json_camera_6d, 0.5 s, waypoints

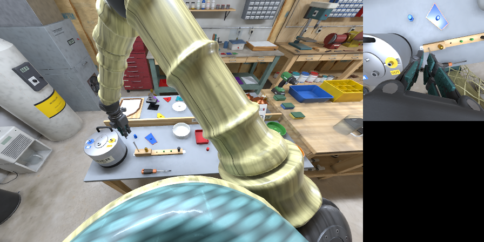R -347 69 754, 0 67 74, 91 30 -27, 12. Base. Head -20 48. Camera 871, 0 -67 -74
{"arm": {"position": [-0.347, 0.069, 0.754], "rotation": [0.410, -0.680, 0.609, 0.912, 0.305, -0.273], "gripper": 0.012}, "base": [0.000, 0.000, 0.000], "head": [-0.348, 0.839]}

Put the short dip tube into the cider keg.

{"arm": {"position": [-0.544, 0.064, 0.740], "rotation": [0.345, -0.703, 0.622, 0.939, 0.260, -0.227], "gripper": 0.009}, "base": [0.000, 0.000, 0.000], "head": [-0.346, 0.838]}
